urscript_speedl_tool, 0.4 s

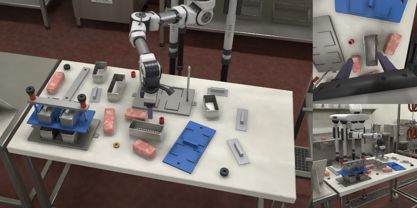R -31 1200 1216, 0 100 0, -13 0 -99, 72. Base. Camera 2140, -1 69 72, 100 1 0

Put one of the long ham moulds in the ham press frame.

speedl(in_tool([-0.049, 0.044, 0.101, 0.01, -0.01, 0.28]), a=5)
rq_move(88)
set_base([0.000, 0.000, 0.000])
